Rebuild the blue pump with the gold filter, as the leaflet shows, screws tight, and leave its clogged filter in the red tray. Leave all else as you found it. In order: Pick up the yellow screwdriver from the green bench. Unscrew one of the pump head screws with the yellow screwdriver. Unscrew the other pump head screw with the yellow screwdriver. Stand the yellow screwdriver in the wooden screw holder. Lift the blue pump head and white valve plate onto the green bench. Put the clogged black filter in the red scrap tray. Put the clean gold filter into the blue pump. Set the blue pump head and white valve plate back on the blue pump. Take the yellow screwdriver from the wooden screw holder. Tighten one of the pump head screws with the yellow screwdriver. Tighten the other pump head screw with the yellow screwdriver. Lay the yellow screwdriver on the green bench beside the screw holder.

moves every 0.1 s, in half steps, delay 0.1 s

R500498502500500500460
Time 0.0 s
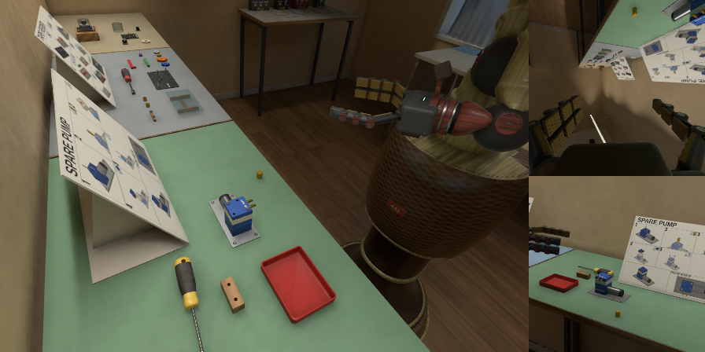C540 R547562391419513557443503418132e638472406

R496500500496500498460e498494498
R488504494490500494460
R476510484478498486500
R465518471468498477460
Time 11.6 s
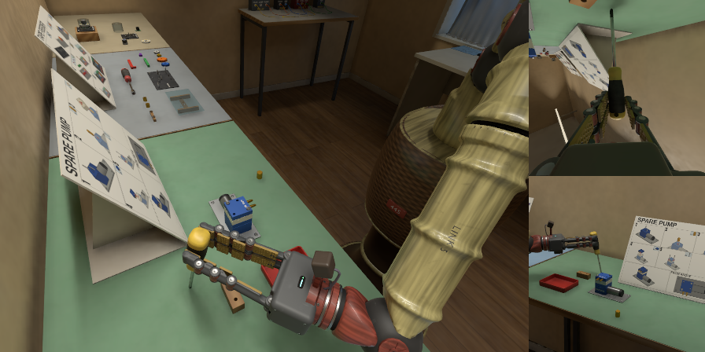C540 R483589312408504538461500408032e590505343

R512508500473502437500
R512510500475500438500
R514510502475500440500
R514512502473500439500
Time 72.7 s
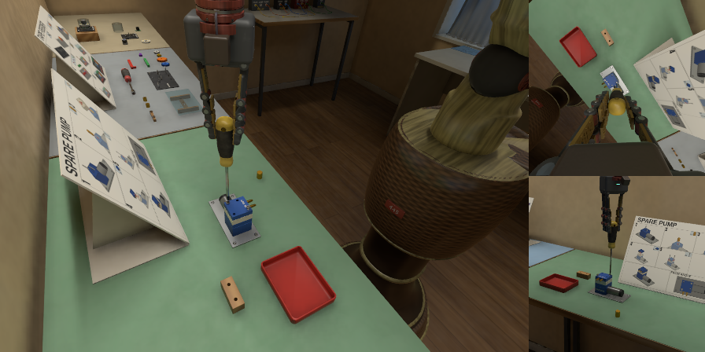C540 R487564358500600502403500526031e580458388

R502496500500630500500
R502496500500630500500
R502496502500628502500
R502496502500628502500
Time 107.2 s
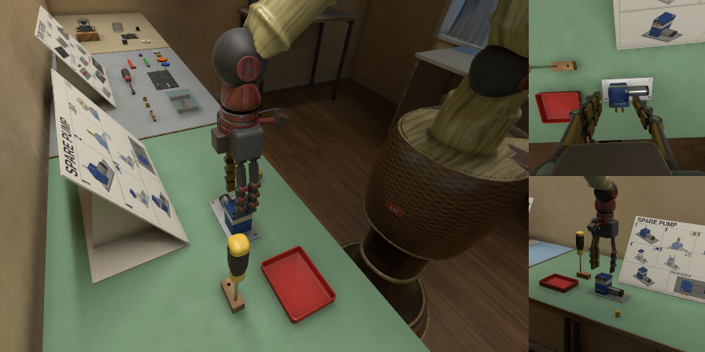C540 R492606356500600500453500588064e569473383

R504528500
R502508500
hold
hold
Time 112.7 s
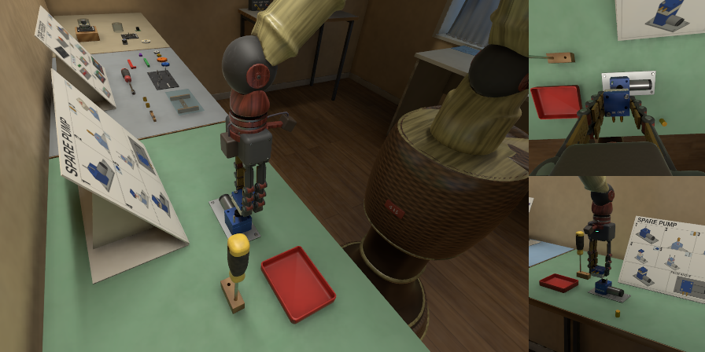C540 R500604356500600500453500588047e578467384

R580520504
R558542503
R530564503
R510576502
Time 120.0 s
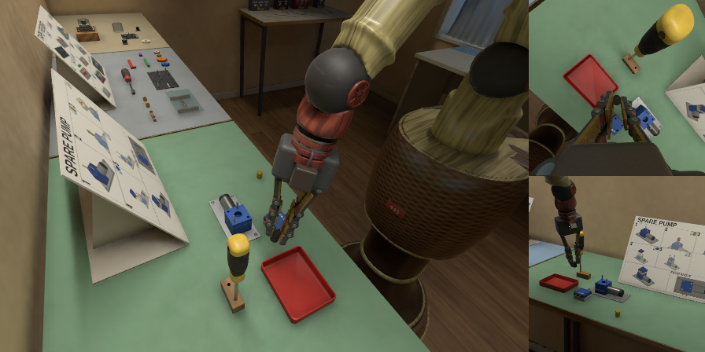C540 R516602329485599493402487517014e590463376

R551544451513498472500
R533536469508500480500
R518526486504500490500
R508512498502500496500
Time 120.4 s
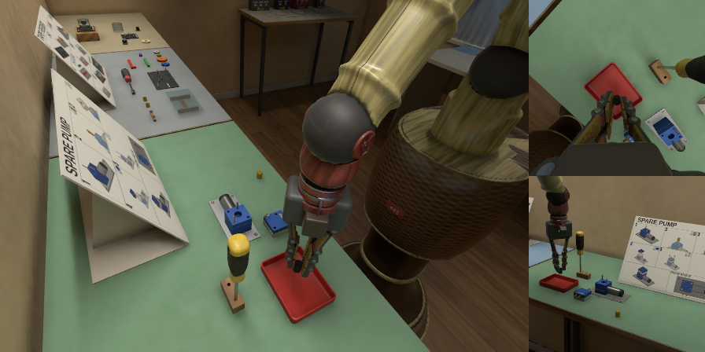C540 R523610321499600500401499516014e585469367

hold
R500496502
hold
hold
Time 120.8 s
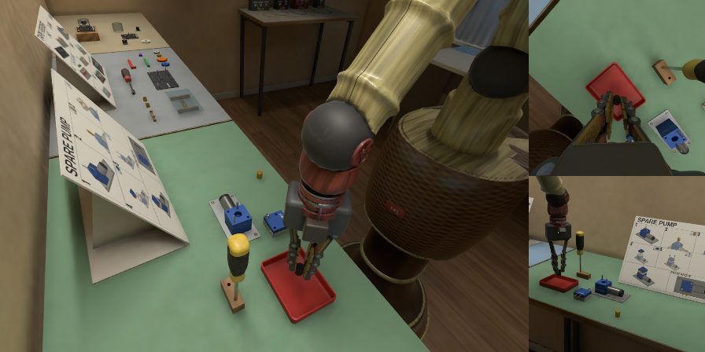C540 R523611321500600500401500516014e585470366

hold
hold
R500496506
hold
hold
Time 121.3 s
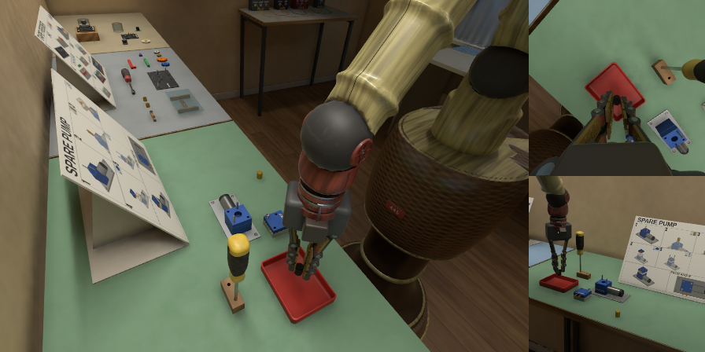C540 R523611321500600500401500516014e584470367

hold
R500510502
R500524502
R502542502
R502544502
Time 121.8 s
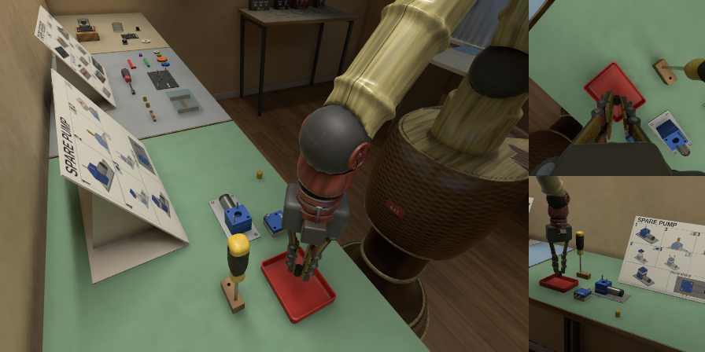C540 R523615321500600500401500516014e582472365

R502536504
R500518504
R500504502
hold
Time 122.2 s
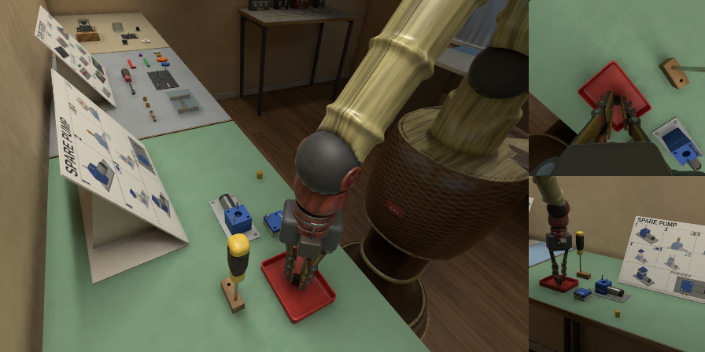C540 R523621321500600500401500516014e581475364

R502498502
hold
hold
R500498502498500500514
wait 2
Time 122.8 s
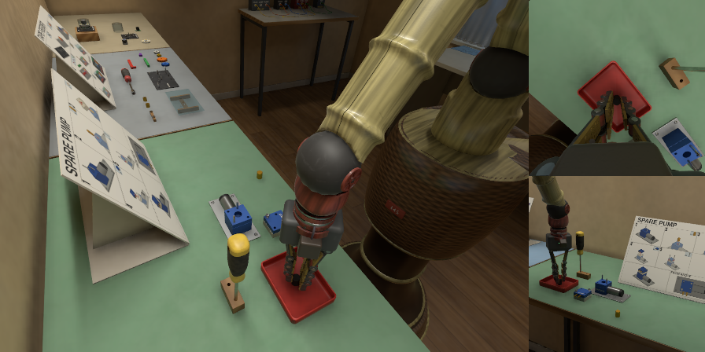C540 R523621321500600500401500516014e580475364

hold
hold
R502496504
hold
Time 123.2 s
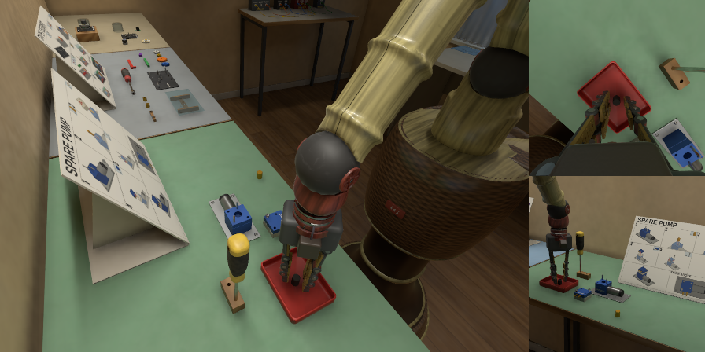C540 R523622321500600500401500516028e580475364

hold
hold
R500484502500500500504
R500470504
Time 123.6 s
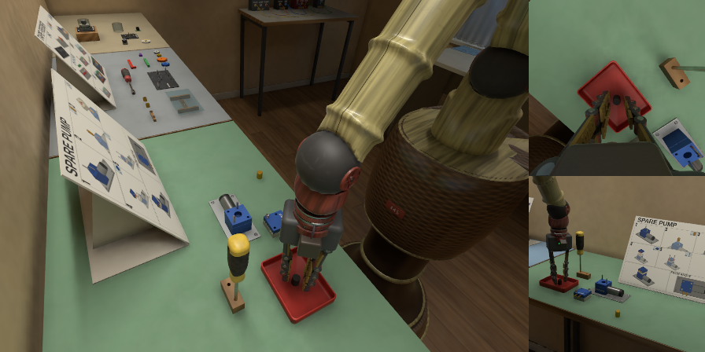C540 R523621321500600500401500516028e581475364

R498454514498500506500
R493446532494500512500
R487446562490500524500
R478454586485502532500
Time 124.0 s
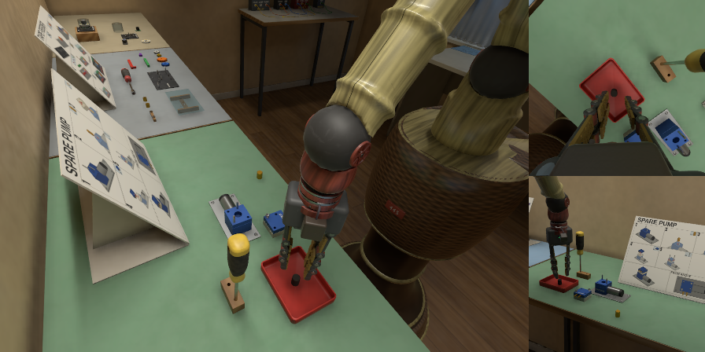C540 R521612326491600496402492516032e587467371

R476464604481502538500
R472468607481502538500
R474474610487502532500
R472480611496502524500
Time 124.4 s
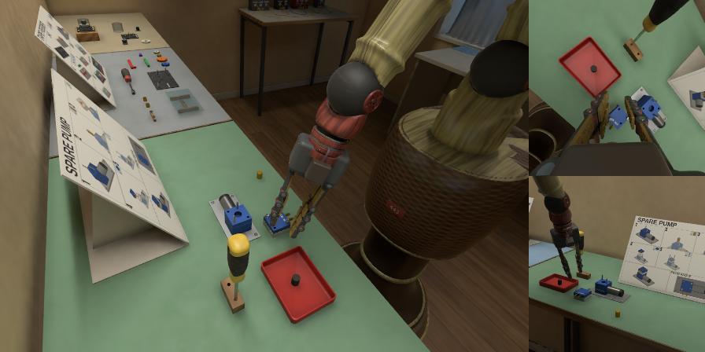C540 R516605347467593484406470519032e597459387

R472486613504502514500
R472492615508502504500
R474500618510502490500
R476506620512504480500
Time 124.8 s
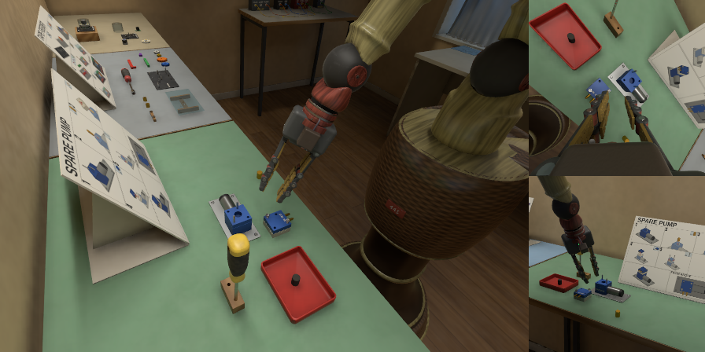C540 R511604369463592487408466519032e598458396

R476512620513504468500
R478516616515502460500
R478522606513502458500
R482524590513502462500
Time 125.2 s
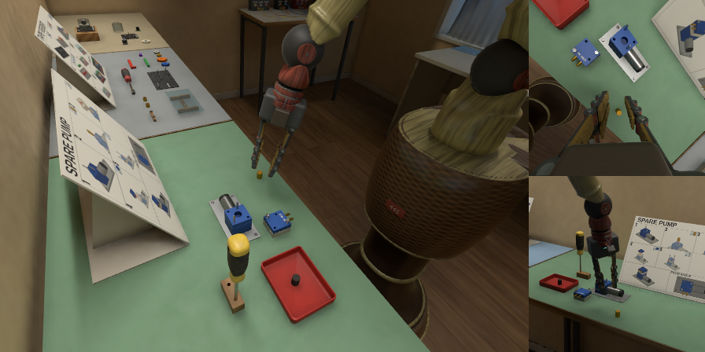C540 R506607392486599495403487519032e585462402

R491524562509502472500
R497518534506500484500
R504510512504500494500
hold
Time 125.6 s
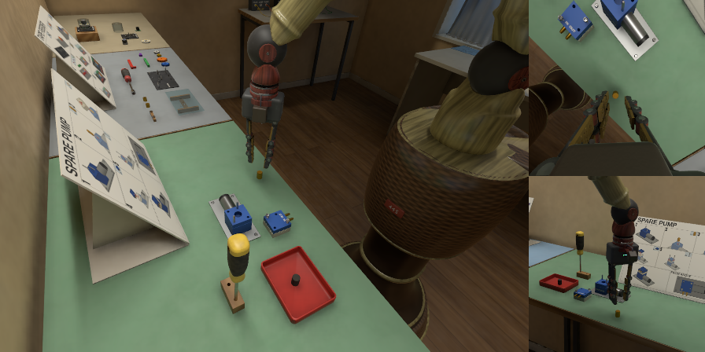C540 R504612401500600499402500519032e577466405

hold
hold
R500498500
hold
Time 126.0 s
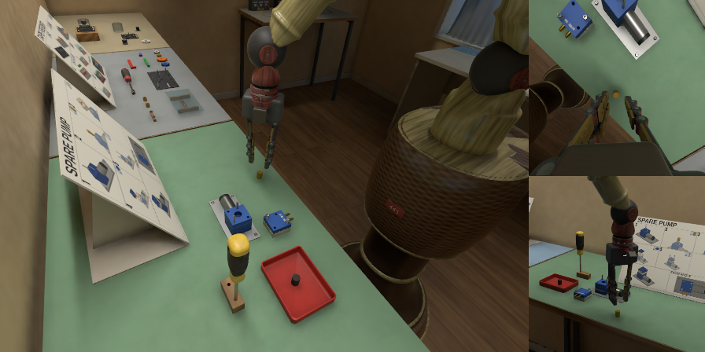C540 R504612401500600500402500519032e576467404

hold
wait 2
R506496496
hold
hold
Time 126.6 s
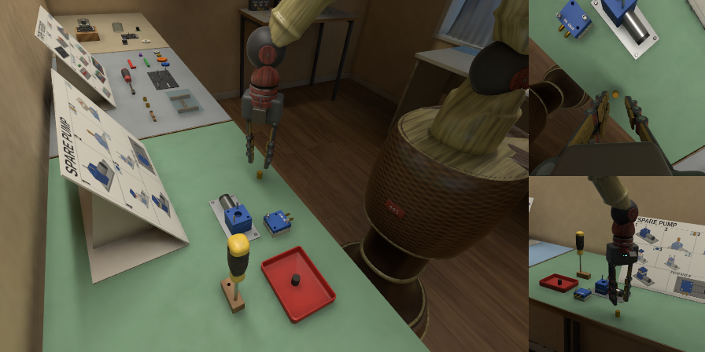C540 R504612401500600500402500519032e577466404

hold
hold
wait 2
R504508500
R504522500
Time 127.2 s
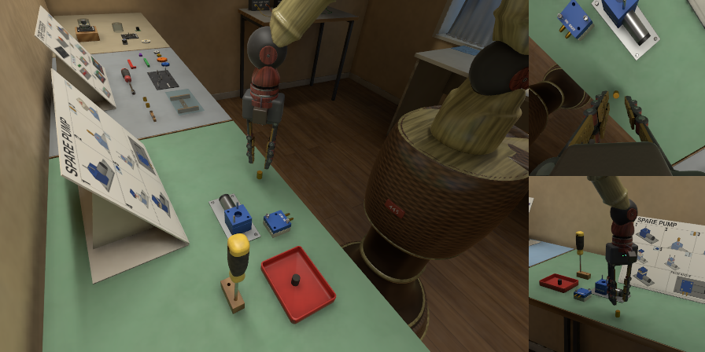C540 R504612401500600500402500519032e576467404

R506540502
R504544502
R506536502
R502520500
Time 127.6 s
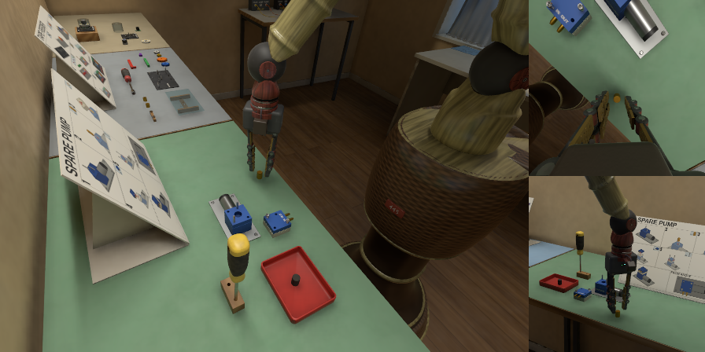C540 R505621401500600500402500519032e572471404

hold
hold
hold
hold
R502498500500500500479
